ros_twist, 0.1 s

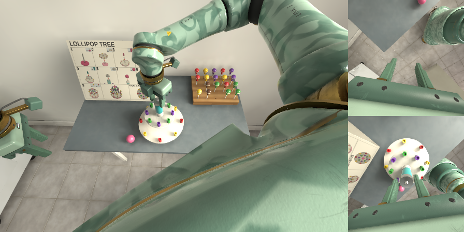R 401 -158 214, 1 -1 -100, -95 -32 -1, 39. L 432 219 233, 0 0 -100, -100 -2 0, 48. Base. Head -33 60. Camera 102 -37 639, 42 -28 -86, -55 -83 0

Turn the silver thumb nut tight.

right_twist: {linear: {x: 0.000, y: -0.004, z: 0.001}, angular: {x: -0.04, y: 0.02, z: 2.10}}
right_gripper: {position: 0.039}
left_twist: {linear: {x: 0.000, y: 0.000, z: 0.000}, angular: {x: 0.00, y: 0.00, z: 0.00}}
left_gripper: {position: 0.048}
cmd_vel: {linear: {x: 0.000, y: 0.000}, angular: {z: 0.00}}
head: {pan: 0.00, tilt: 0.00}
